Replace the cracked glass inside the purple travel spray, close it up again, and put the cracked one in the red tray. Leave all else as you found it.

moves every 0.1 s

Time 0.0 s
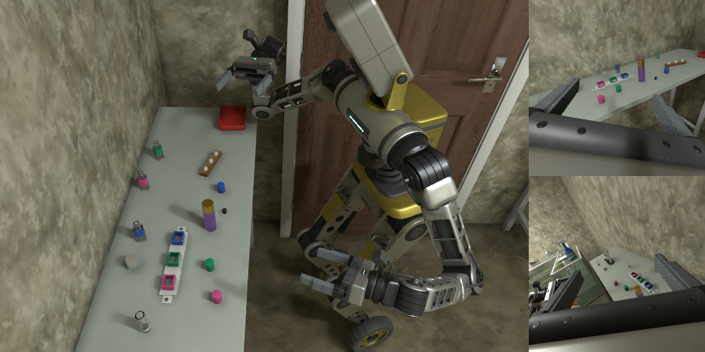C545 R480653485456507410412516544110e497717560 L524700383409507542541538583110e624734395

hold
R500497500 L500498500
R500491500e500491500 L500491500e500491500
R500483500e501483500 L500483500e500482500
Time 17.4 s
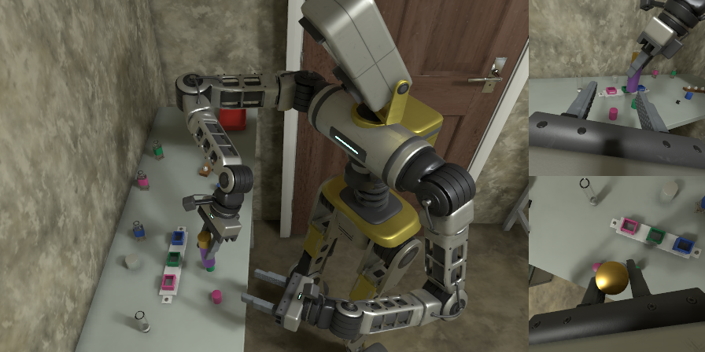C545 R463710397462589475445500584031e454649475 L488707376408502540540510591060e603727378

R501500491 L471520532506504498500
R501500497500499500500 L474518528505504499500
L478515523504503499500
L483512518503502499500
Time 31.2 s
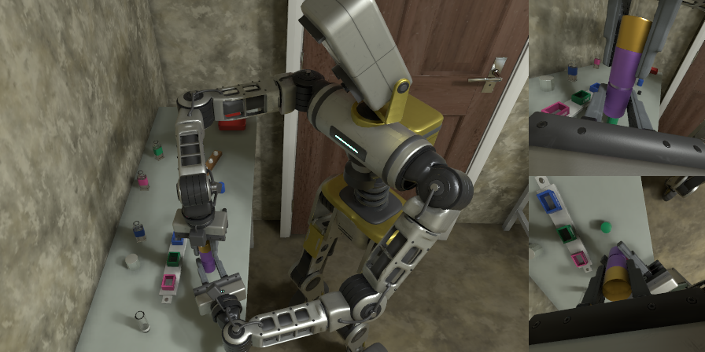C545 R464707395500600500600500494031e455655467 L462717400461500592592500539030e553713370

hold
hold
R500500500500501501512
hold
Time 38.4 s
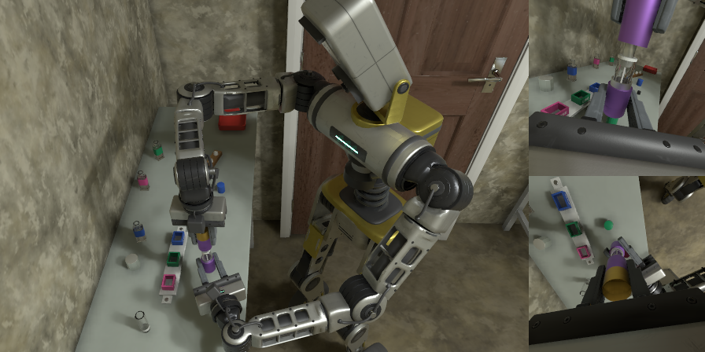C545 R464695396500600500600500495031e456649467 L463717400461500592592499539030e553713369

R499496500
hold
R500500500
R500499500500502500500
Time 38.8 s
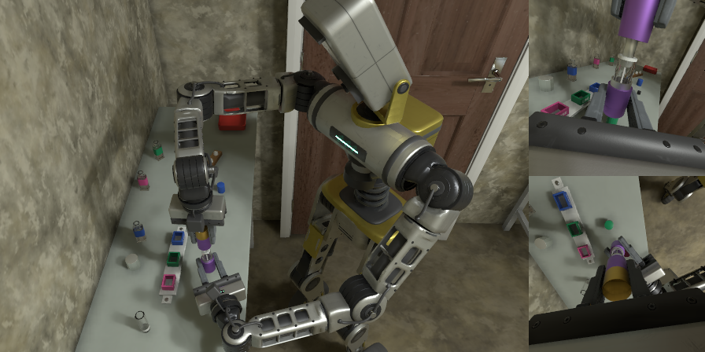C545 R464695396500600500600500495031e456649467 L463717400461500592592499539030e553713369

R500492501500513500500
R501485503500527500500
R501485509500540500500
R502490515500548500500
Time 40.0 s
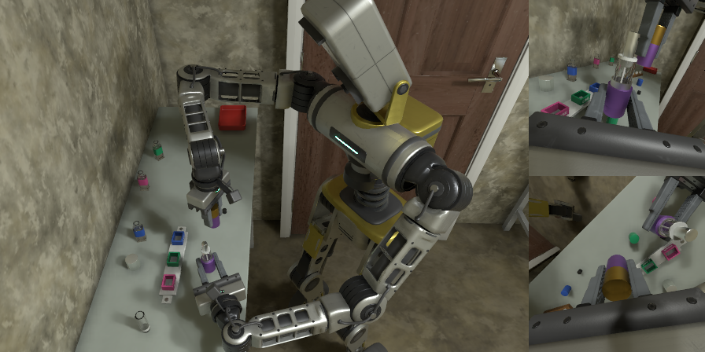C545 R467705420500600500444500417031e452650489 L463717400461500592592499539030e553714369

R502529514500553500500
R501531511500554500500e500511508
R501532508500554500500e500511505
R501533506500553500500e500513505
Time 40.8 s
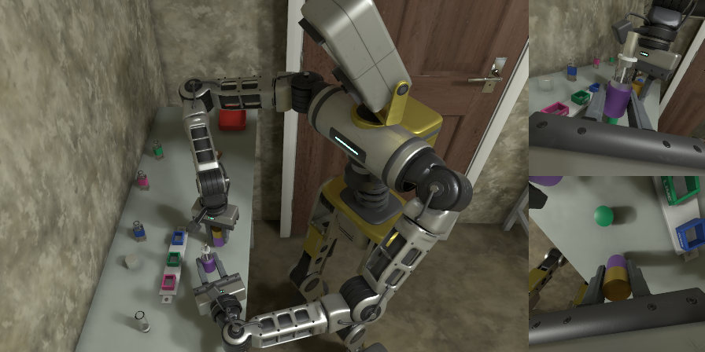C545 R467734425500600501405500531031e452663494 L463717400461500592592499539030e553714369

R500518500
R500510500
R500505500
hold
L500500500
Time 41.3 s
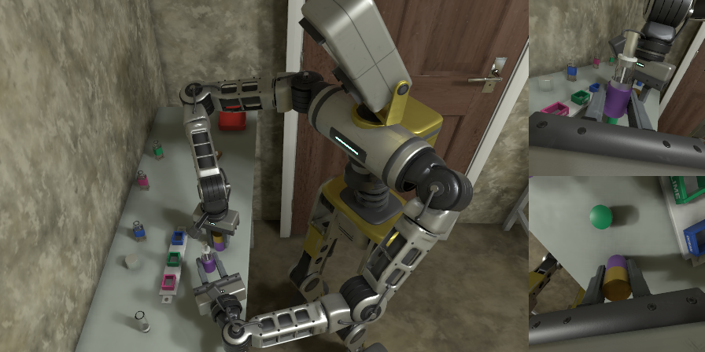C545 R467738425500600500405500530031e452666493 L463717400461500592592499539030e553714369

hold
R500501500500500500521
hold
hold
hold
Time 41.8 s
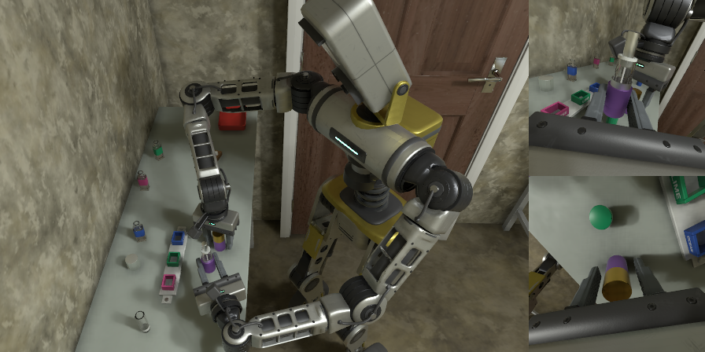C545 R467738425500600500405500531052e452666493 L463717400461500592592499539030e553714369

R501498500
R500487500
R500473500499500500484
R500461499497501501500
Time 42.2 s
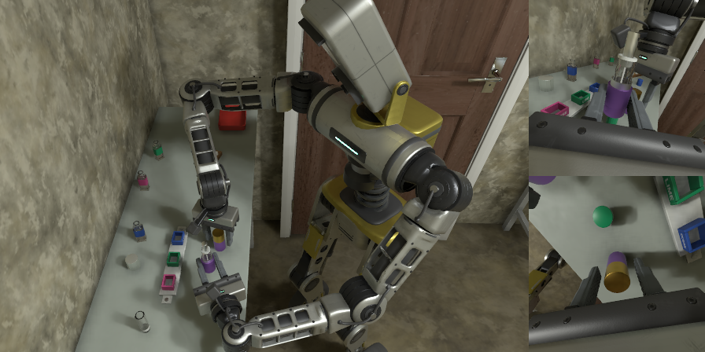C545 R467732425500600499405500530041e452663494 L463717400461500592592499539030e553714369

R500454497494502502500
R499453492490504503500e500480513
R498454486486505505500e502479511
R499457479485505506500e501483505
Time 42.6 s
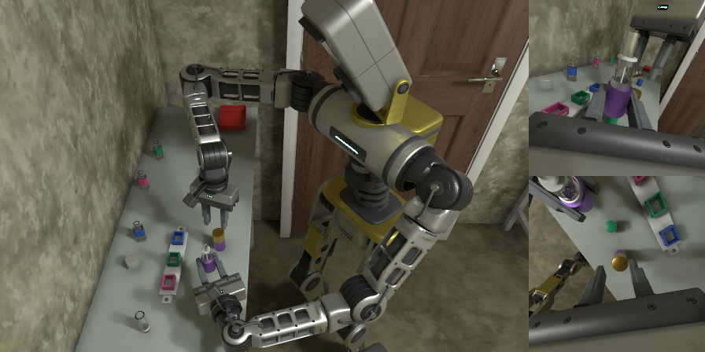C545 R467712421494599485407500536036e453655500 L463717400461500592592499539030e553714369

R500461474485505506500
R499466467485505507500
R499471464485505507500
R499480465487504506500
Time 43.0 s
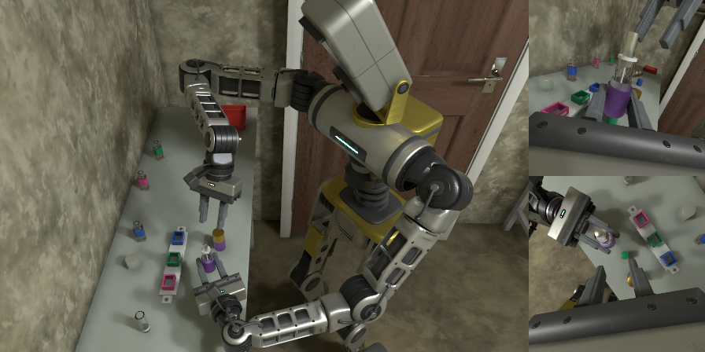C545 R467696408483591463410500543036e452650496 L463717400461500592592499539030e553713369

R498491471490503505500
R496504477492503504500
R494513483494502503500
R494516488
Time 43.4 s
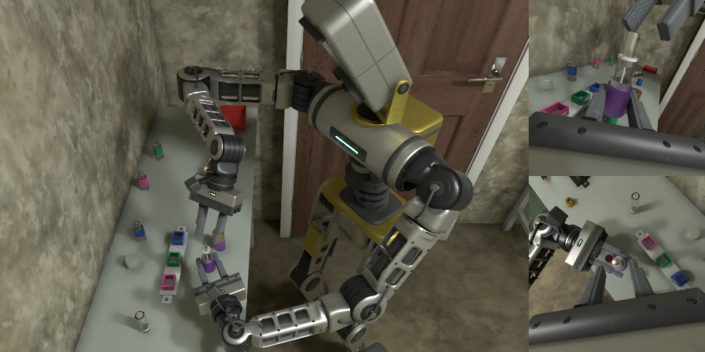C545 R465697397475585453411500547036e452652490 L463717400461500592592499539030e553713369

R495514492
R498508496
hold
hold
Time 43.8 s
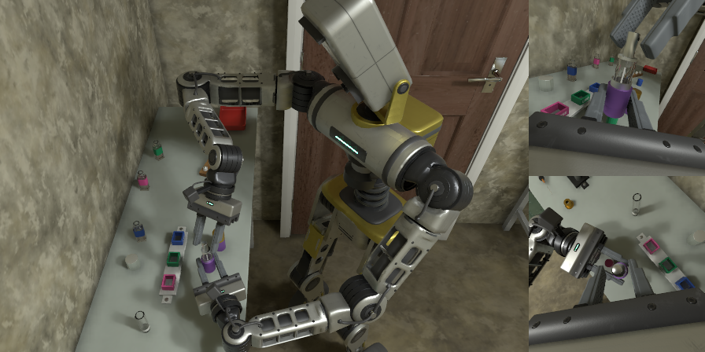C545 R464701395475585453411500546036e452654488 L463717400461500592592499539030e553713369

R500501500500500500473
hold
R500500500
hold
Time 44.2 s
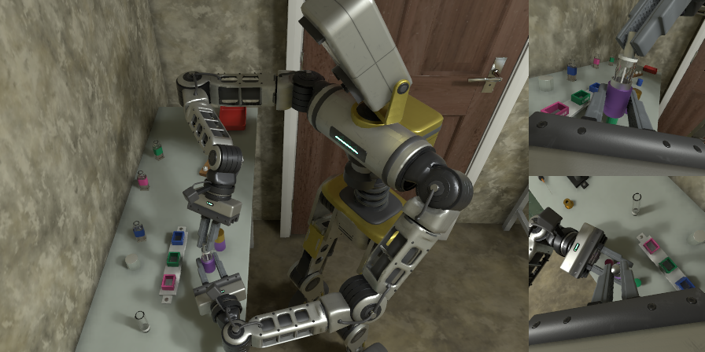C545 R464701395475585453411500547012e452655488 L463717400461500592592499539030e553713369

R500497500
R500486500
R500476500
R500474500
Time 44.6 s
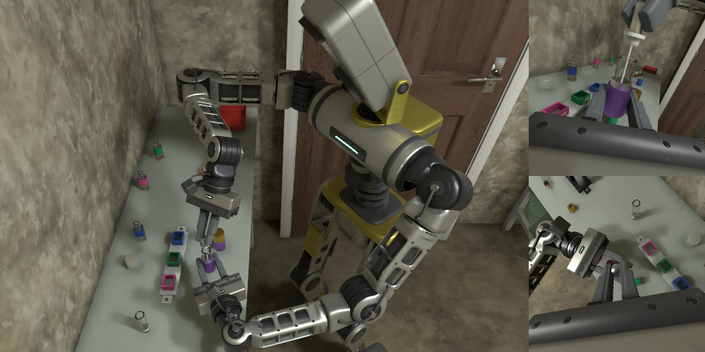C545 R464694395475585453411500547012e452652488 L463717400461500592592499539030e553713369

R500478500e501487500
R500487500e501490500
hold
hold
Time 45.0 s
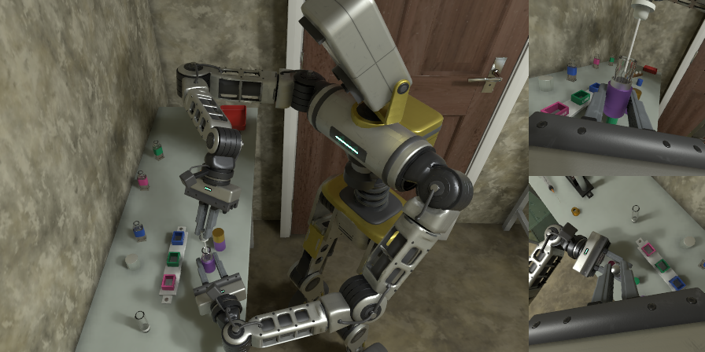C545 R464689395475585453411500547012e452648488 L463717400461500592592499539030e553713369

R499489499500501500500
R496478498500502500500
R490482494500503500500
R483493488500504500500
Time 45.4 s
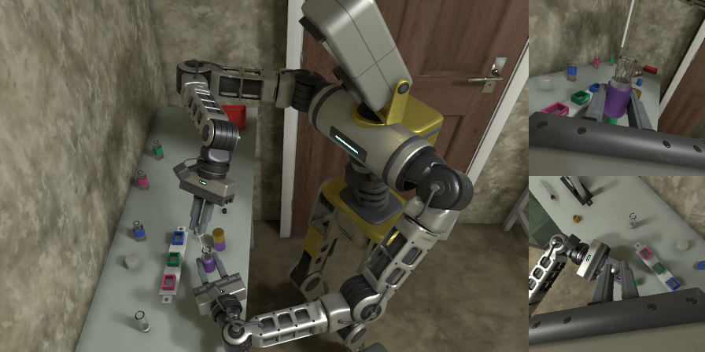C545 R461683393474585454413500550012e453645487 L463717400461500592592499539030e553713369

R473507481500505500500
R466518476500505500500
R462524473499505500500
R460524472499506501500
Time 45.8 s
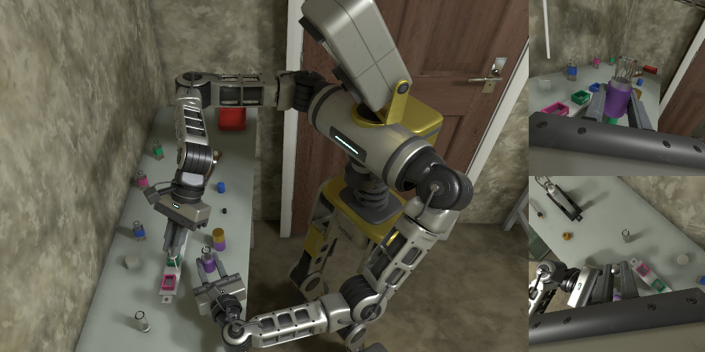C545 R446690382470585456417501557012e453649479 L463717400461500592592499539030e553713369

R462523474500506501500
R467521477500505500500
R478518485499503500500
R489514493499502501500
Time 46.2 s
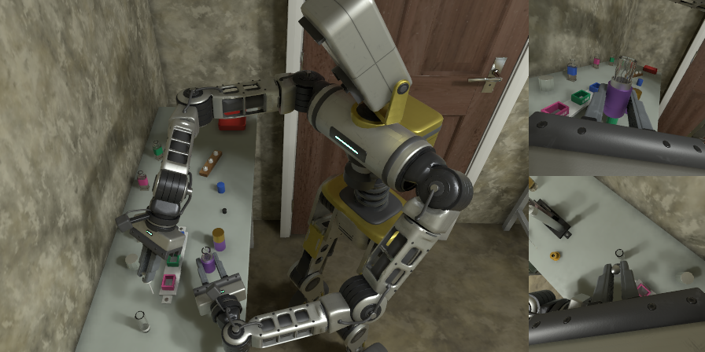C545 R434699373468585458421501562012e455654469 L463717400461500592592499539030e553713369

R496509497
R498504498
hold
hold
hold
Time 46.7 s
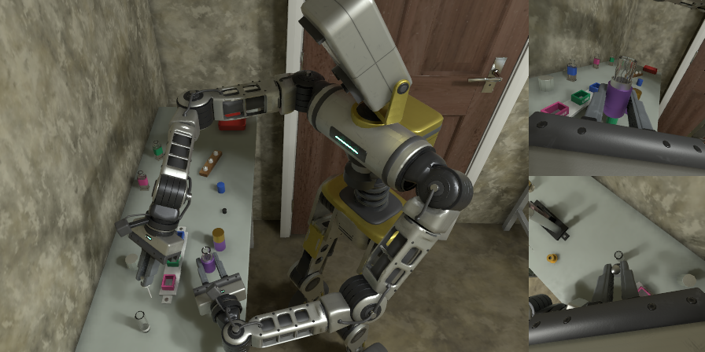C545 R433701373467584458422500562012e455656468 L463717400461500592592499539030e553713369

R493502492500501500500
R486504483
R486507481
R488511485
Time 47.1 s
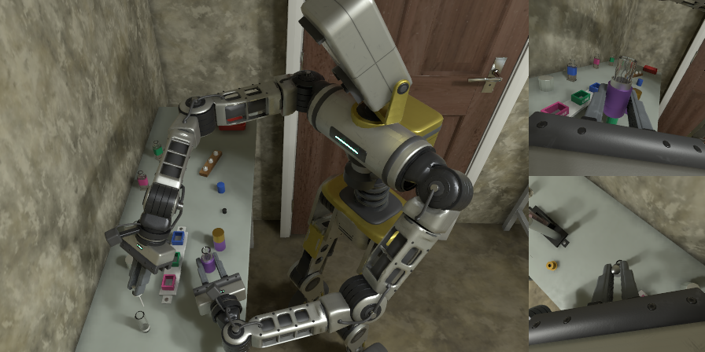C545 R428702367467585458422500563012e457657461 L463717400461500592592499539030e553713369

R493520492
R498528497
R499530500
R500527500
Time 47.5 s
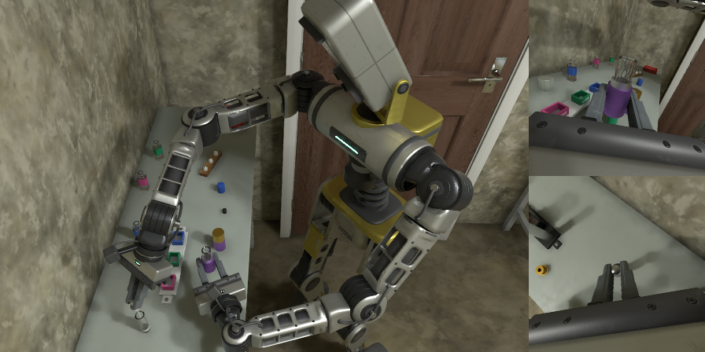C545 R426713365467584458422500563012e459662459 L463717400461500592592499539030e553713369

R501520500e501506499
R500513500
R500508500
R500508500
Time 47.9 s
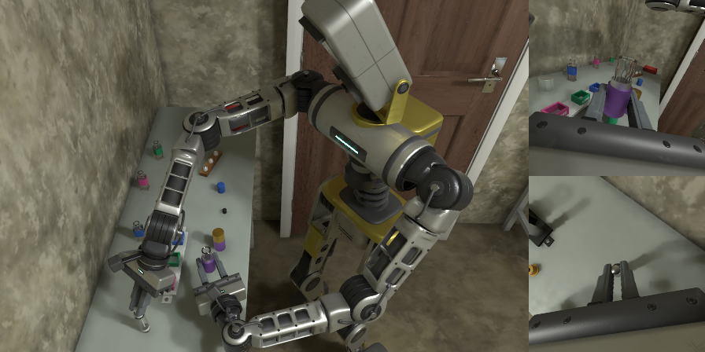C545 R427720365466584458422500563012e459665458 L463717400461500592592499539030e553713369

hold
R500501500
hold
hold
R500500500500500500524
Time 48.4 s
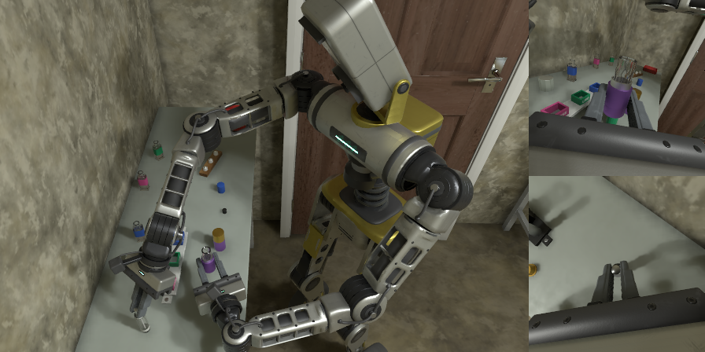C545 R427721365466584458422500563012e460665458 L463717400461500592592499539030e553713369

hold
hold
hold
R503494504500500500510
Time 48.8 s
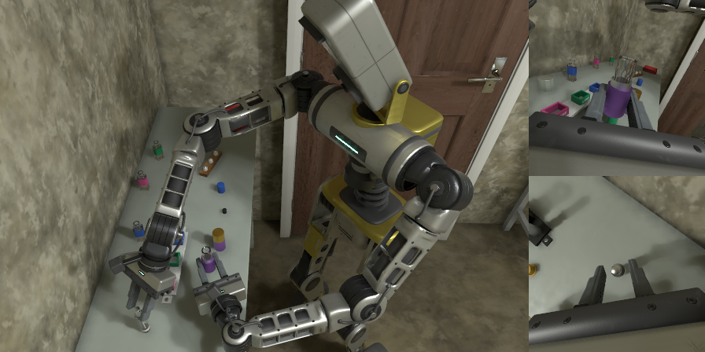C545 R427721365466584458422500563036e460665458 L463717400461500592592499539030e553713369

R507482509500499500500
R515474516501498499500
R524472523501497499500
R531476528501496499500
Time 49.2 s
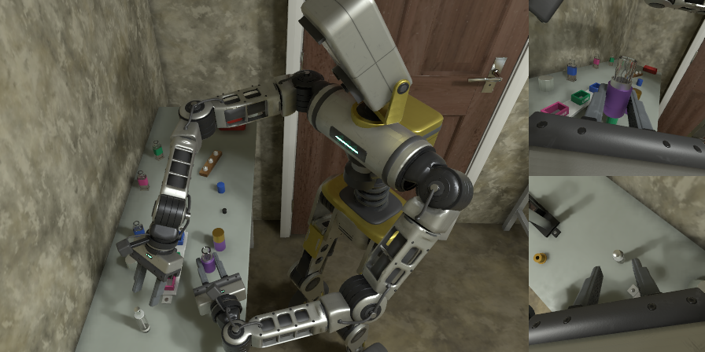C545 R433712372468585458420500560046e456660467 L463717400461500592592499539030e553713369

R537481531502495499500
R540484533502495499500
R541486534502495499500
R540486533502495498500e497488528
